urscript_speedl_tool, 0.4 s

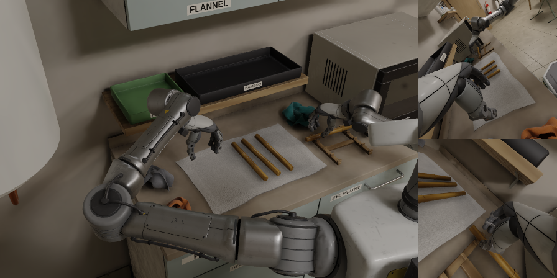R 399 940 1282, -15 98 15, -69 -21 69, 26, tips 15 29 135, 25 72 136, 7 71 136, -11 73 131. L -20 813 1003, 0 100 0, -85 0 -53, 60, tips 12 -13 134, 25 -89 135, 6 -89 135, -11 -89 131. Base. Camera 996, 0 61 80, 100 1 0

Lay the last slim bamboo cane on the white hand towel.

speedl(in_tool([-0.060, -0.015, 0.001, -0.05, -0.10, 0.48]), a=5) # right
rq_move(191) # right
set_thumb([0.000, 0.000, 0.000]) # right
set_index([0.000, 0.000, 0.000]) # right
set_middle([0.000, 0.000, 0.000]) # right
set_ring([0.000, 0.000, 0.000]) # right
speedl(in_tool([0.001, -0.001, 0.000, 0.00, 0.00, 0.00]), a=5) # left
rq_move(108) # left
set_thumb([0.000, 0.000, 0.000]) # left
set_index([0.000, 0.000, 0.000]) # left
set_middle([0.000, 0.000, 0.000]) # left
set_ring([0.000, 0.000, 0.000]) # left
set_base([0.000, 0.000, 0.000])
